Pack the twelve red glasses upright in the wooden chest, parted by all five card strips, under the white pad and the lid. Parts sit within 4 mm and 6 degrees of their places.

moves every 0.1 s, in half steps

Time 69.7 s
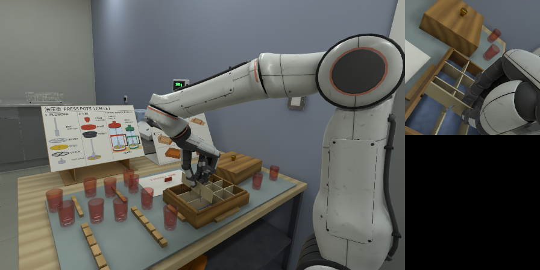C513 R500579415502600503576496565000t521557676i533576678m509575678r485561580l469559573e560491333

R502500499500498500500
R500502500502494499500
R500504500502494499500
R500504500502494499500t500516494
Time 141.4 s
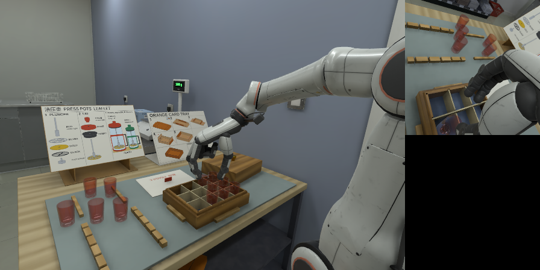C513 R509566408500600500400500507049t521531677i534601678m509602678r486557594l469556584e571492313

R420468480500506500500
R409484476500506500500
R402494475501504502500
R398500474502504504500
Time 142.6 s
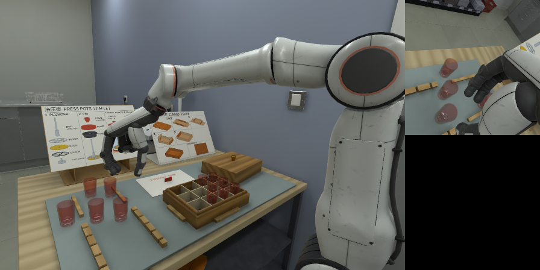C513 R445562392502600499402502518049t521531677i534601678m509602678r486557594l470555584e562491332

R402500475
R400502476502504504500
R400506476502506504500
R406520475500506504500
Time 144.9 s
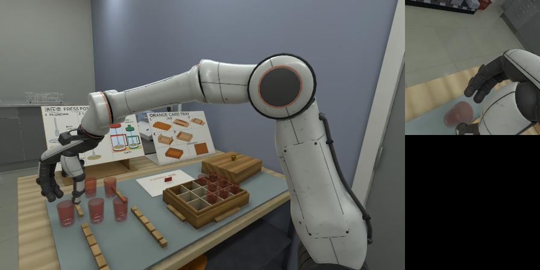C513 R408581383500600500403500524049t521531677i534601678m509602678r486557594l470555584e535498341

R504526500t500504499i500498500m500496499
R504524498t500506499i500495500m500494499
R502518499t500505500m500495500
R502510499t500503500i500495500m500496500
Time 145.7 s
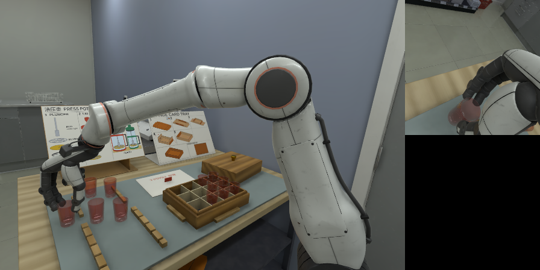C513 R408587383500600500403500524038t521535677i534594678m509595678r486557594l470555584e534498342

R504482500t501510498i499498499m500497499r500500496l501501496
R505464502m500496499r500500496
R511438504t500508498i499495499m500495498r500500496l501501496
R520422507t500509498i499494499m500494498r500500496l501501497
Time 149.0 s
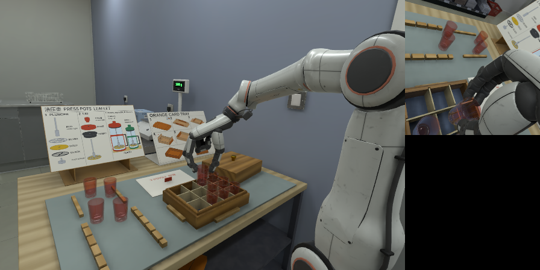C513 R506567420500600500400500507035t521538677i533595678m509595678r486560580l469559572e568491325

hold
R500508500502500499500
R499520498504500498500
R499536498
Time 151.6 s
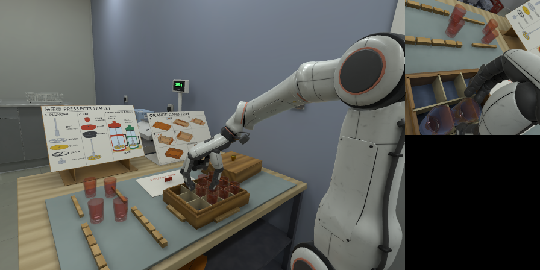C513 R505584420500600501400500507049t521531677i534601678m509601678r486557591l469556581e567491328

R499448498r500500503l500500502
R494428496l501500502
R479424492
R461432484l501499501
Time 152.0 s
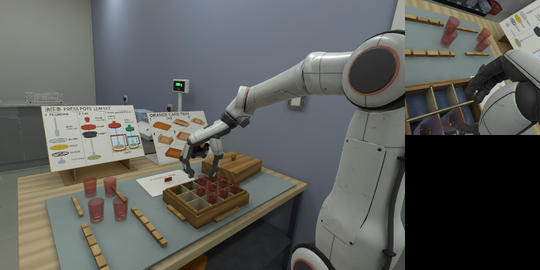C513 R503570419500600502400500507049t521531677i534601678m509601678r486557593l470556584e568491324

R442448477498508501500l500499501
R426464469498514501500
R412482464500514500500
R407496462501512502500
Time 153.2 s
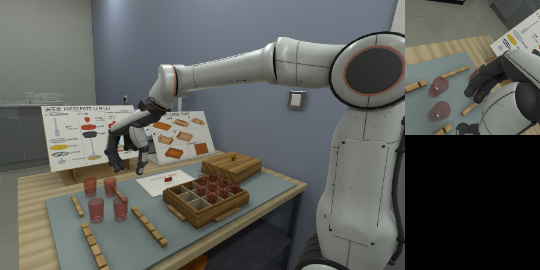C513 R446562396501600500406501533049t521531677i534601678m509601678r486557594l470555584e563491331

R412522464500512504500
R420540467499512503500
R444560476501508502500
R468570486
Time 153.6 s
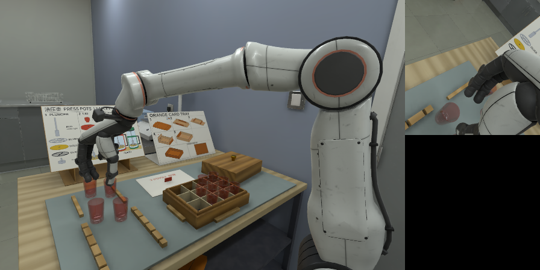C513 R429570389501600500408501540049t521531677i534601678m509602678r486557594l470555584e553492335

R486560493
R497542497
R503520501
hold
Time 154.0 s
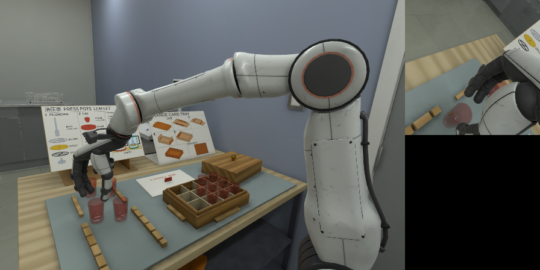C513 R427579388500600500408500540049t521531677i534601678m509601678r486557594l470555584e550493336

hold
R504498500
hold
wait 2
R504496500
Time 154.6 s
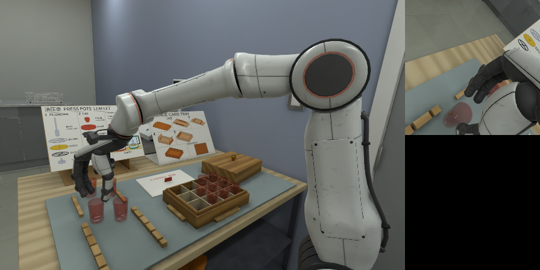C513 R427579388500600500409500540049t521531677i534601678m509601678r486557594l470555584e551493336

hold
hold
hold
R502508499
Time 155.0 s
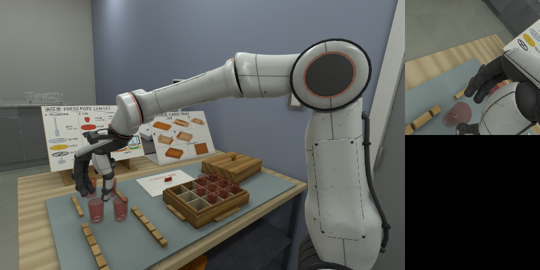C513 R427579388500600500409500540049t521531677i534601678m509602678r486557594l470555584e551493336

R502518499
R502524499
R503526501t501504500i500498500m500497500
R503524501t501506500i500496500m500495500
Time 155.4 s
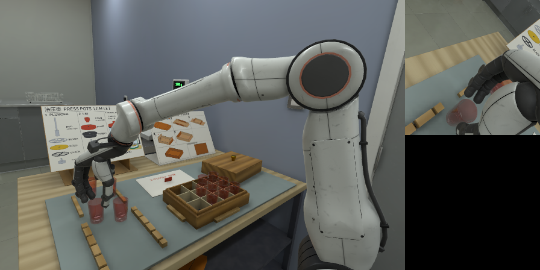C513 R427585388500600500409500540045t521533677i534600678m509600678r486557594l470555584e550493336

R502520499i500496500m500495500
R502510499t500505500i500496500m500495500
Rt500505500i500496500m500495500
Rt500499500i500496500m500500499
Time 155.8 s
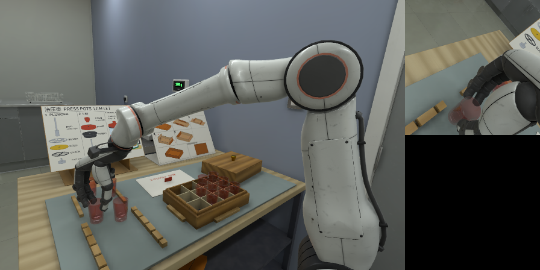C513 R427587388500600500409500540037t522537677i534596678m509595678r486557594l470555584e549493337

Rt500503499i500499500m500498499
R503496501t500509498i499498500m500496499r500500497l501501498
R503484501t501511498i499498499m500496499r500500496l501501496
R503466501t501509498r500500496
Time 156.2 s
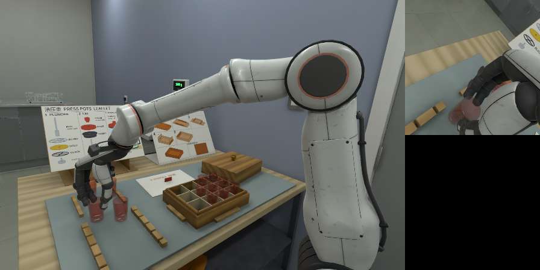C513 R427585388500600500409500540035t522539677i534596678m509595678r486557590l470556581e549493337

R508444503t501509498i500495499m500494498r500500496l501501496
R514430507r500500496l501501497
R525424513t500510498r500501496l501501497
R537428521498498501500t500511497m500493498r500501496l500501497
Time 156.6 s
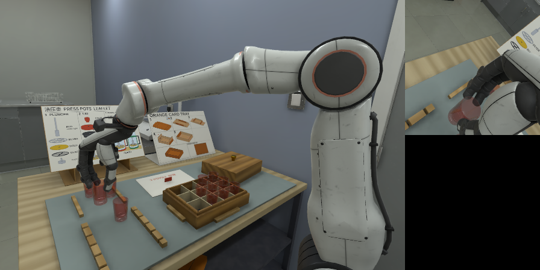C513 R431571390500600500408499540035t522539677i534595678m509595678r486558585l470557577e554492335

R554440534498494501500t501513497i499494498r499501496l500500497
R568454541500488500500r499501496l500501497
R577472547499486498500l500501497
R586486552499486498500r500502498l500501498
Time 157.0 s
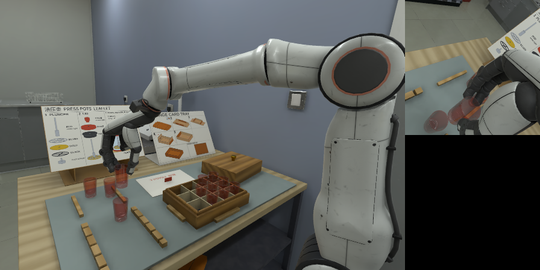C513 R446562399499600500405499532035t522539676i534595678m509595678r486558581l469559573e561491332

R591496554499486498500
R590498553499486498500r500502499
R588500553499486498500
R589500555499488498500
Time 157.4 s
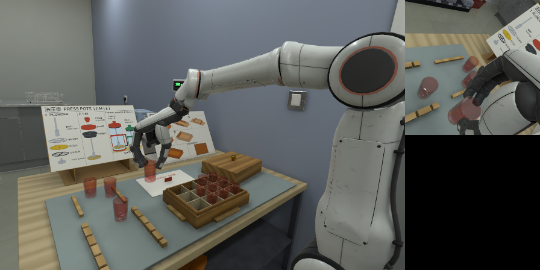C513 R465562411498600500402498522035t522539676i534595678m509595678r486560580l469559573e565491330

R589500555499488498500
R589500555499488498500
R589502555500488496500
R588502553500488496500
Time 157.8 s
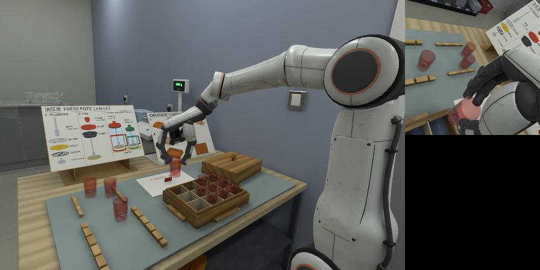C513 R484562423499600501401499513035t522539676i534595678m509595678r486560580l469559573e565491332

R582508548499488498500
R570514542499490498500
R544524527498494496500
R518526512
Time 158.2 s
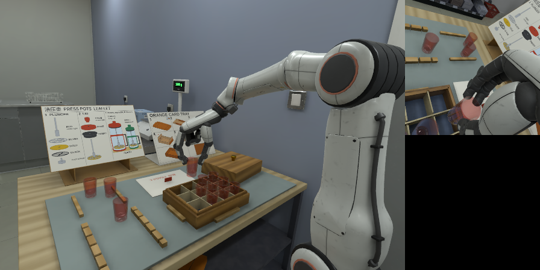C513 R496565430498600500400498506035t522539676i534595678m509595678r486560580l469559573e564491336

R505520502
hold
hold
hold
hold
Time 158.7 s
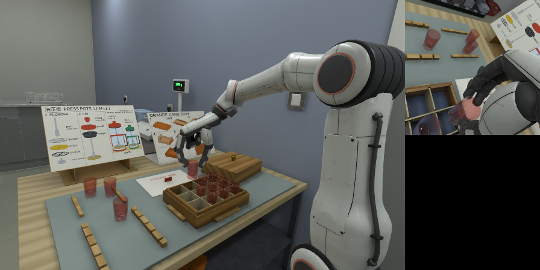C513 R496567431500600500400500506035t522539676i534595678m509595678r486560580l469559573e564491337

hold
R499498498
hold
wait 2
R502510499503500501500
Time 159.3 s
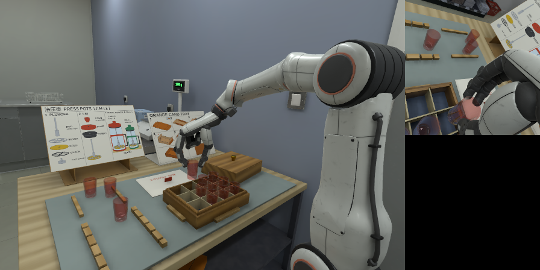C513 R496567430500600500400500506035t522539676i534595678m509595678r486560580l469559573e564491337

R502522499506500504500
R502536499
R502546499503500501500
R502554499
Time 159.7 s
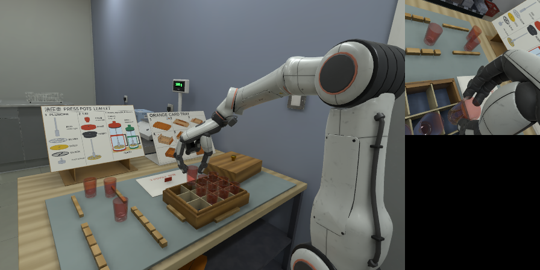C513 R496574431498600503400498506035t522539676i534595678m509595678r486560580l469559573e564491337

R502552499
R502538499
R501524497
R501516497t502512497m499493498r499501499
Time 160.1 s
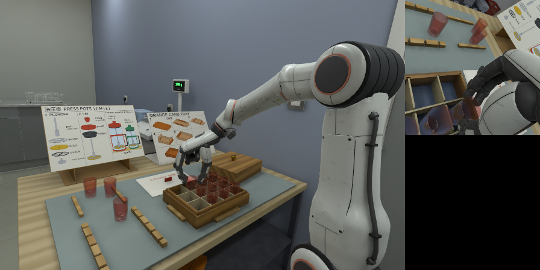C513 R496584431498600503400498506035t522539676i534595678m509595678r486560580l469559573e563492339

R502512499
R500506500
hold
hold
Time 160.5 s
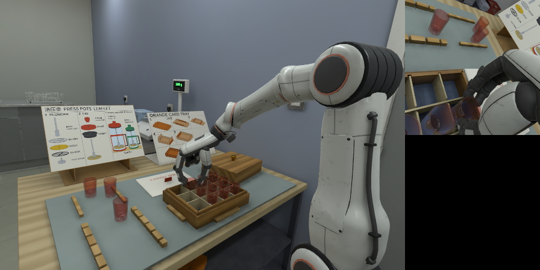C513 R496586431498600503400498506034t522539676i534595678m508594678r485561580l469559573e563492339

hold
R502498499t501506499i499497500m500497499
Rt499500500i500499500m500499500
Rt500499500i500501500m500501500
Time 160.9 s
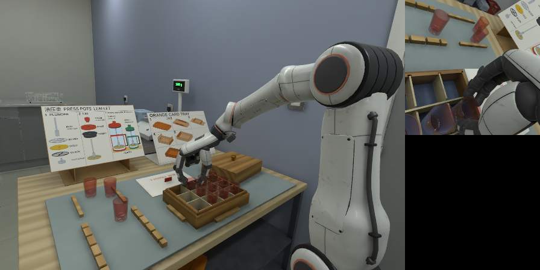C513 R496585431498600503400498506036t522537677i534596678m508595678r485561580l469559573e563492339

Rt500499500i500502500m500502500
Rt500499500i500503500m500503500
Rt500498500i500503500m500503500
Rt500495500i500504500m500505500r500497504l501498503
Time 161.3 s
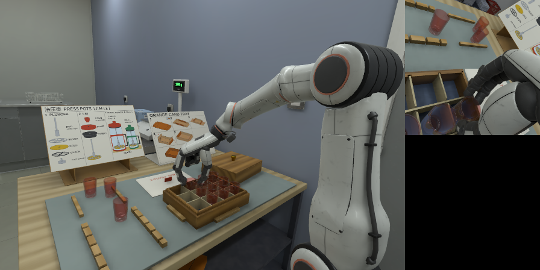C513 R496585431498600503400498506042t522536677i534599678m508598678r485561580l469559573e563492339

Ri500502500r501496505l501496505
Rt499497500r500498508l501498507
R502496499r500499505l501499505
R502484499i499501500r500500503
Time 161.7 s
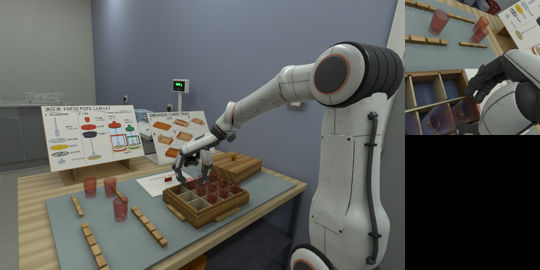C513 R496585431498600503400498506048t521532677i534601678m508602678r486557588l470556580e563492339

R499466498t500499500r500500503l500500502
R497444497r500500503l500500503
R493428494r500500503
R480422485r500500503l501500502
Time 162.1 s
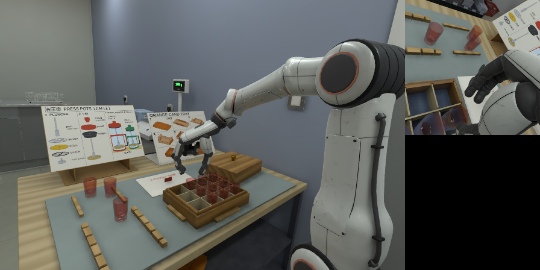C513 R495572430498600503400498506049t521531677i533602678m508602678r486557592l469555583e564491336

R465430474l501500502
R446448460
R432466449497500499500
R422484440
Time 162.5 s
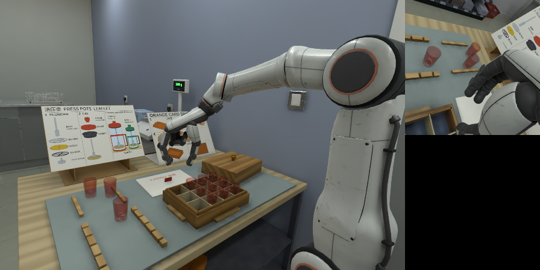C513 R482562420499600502400499507049t521531677i533602678m508602678r486557593l470555585e565491332

R419494439
R417498438
R417500438498500501500
R417502438
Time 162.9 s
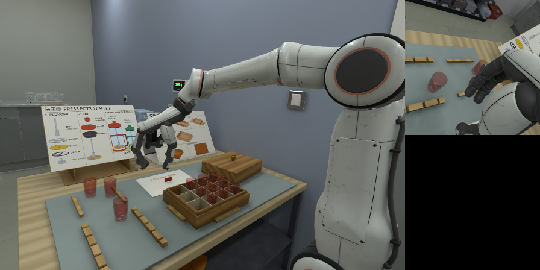C513 R463562407501600501400501507049t521531677i533602678m508602678r486557593l470555585e564491331

R417504438
R422518440499500503500
R428536444
R448558461
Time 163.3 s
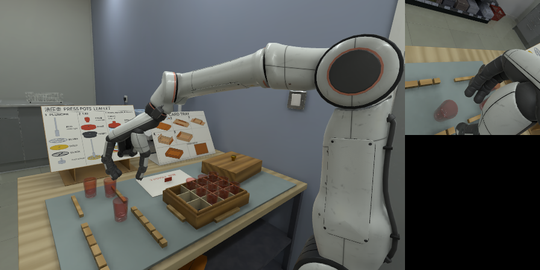C513 R446567394501600501400501507049t521531677i533602678m508602678r486557593l470555585e561491333

R470572476
R488564488497500503500
R498542496
R503520501
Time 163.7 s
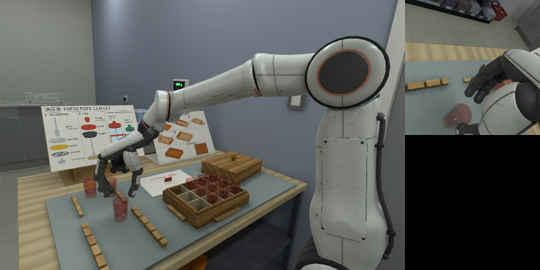C513 R443579392500600500400500506049t521531677i533602678m508602678r486557593l470555585e558492335

hold
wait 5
R503498501
hold
hold
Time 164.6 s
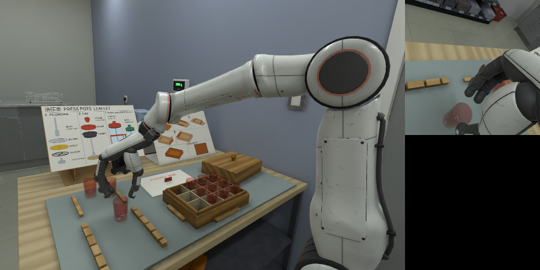C513 R443579392500600500400500506049t521531677i533602678m508602678r486557593l470555585e558492335

hold
R502508499
R502516499
R503524501
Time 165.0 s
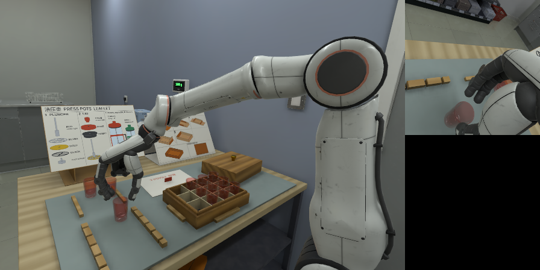C513 R443582392500600500400500506049t521531677i533602678m508602678r486557593l470555585e557492335

R503526501t500503500i500497500m500497500
R502524499t500505500i500495500m500494500
R502518499t500505500
R504510498t500504500i500495500m501494500
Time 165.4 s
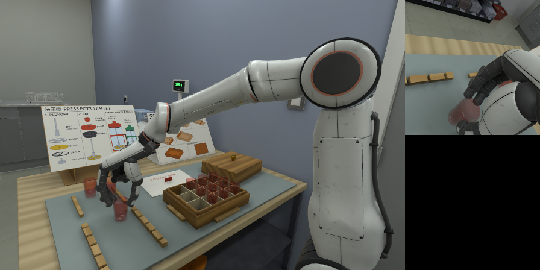C513 R444587392500600500400500506039t522536677i533597678m508596678r486557593l470555585e556492336

Rt500504500i500495500m501494500
R503498501t500499500i500495500m500499500
Rt500503499i500499500m500498499
R502498499t500509498i500499499m500496498r500500498l500500498
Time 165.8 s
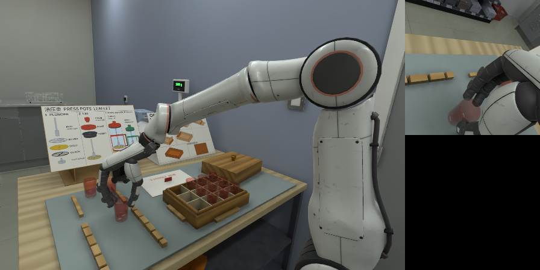C513 R444587392500600500400500506037t522536677i533594678m509594678r486557593l470555585e556492336

R502486499t501511498i500498499r500500496l501500496
R503470501r500500496
R507448501i499496499m499494498r500500496l501501496
R516434502i499495499r500500496l501501496
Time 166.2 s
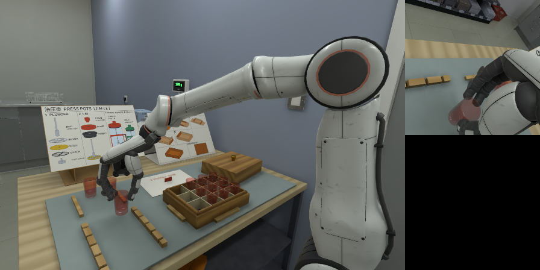C513 R444579392499600500400499506035t522538676i533595678m509594678r486557588l470556580e558492335

R532428504t500510498r500501496
R551438506t500511498m500494498r500501496l500501497
R569452509t501513497i500494499m500493498r499501496l500501497
R583468510r499501496l500501497
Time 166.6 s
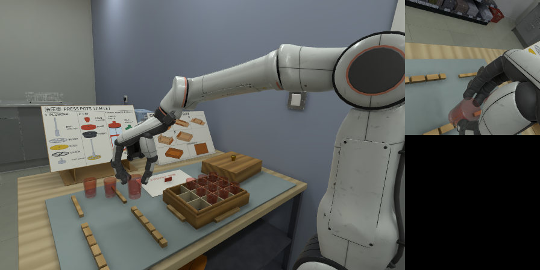C513 R456567394499600500400499507035t522538676i534594678m509594678r486558583l470558575e566491329

R592484512r499501497l500501497
R597494513
R599500512r500502498l500501498
R601500513
